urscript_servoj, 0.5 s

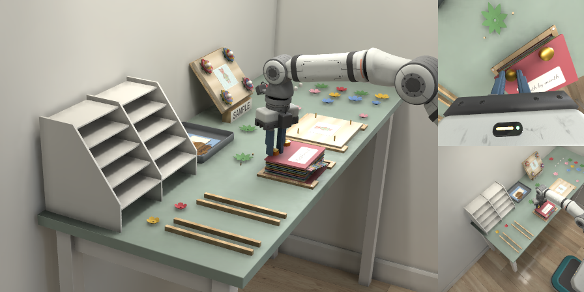R joints 11 45 58 0 76 -159, 727 -129 64, 0 0 -100, -54 -84 0, 23. Torso joints 352. Base. Camera 153 1552 823, 37 -84 -39, -91 -41 3
servoj([0.1923, 0.7881, 1.0188, 0.0043, 1.3321, -2.7688])
rq_move(201)
set_torso([0.352])
set_base([0.000, 0.000, 0.0000])

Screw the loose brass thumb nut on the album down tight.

servoj([0.1909, 0.7885, 1.0194, 0.0002, 1.3297, -1.5834])
rq_move(255)
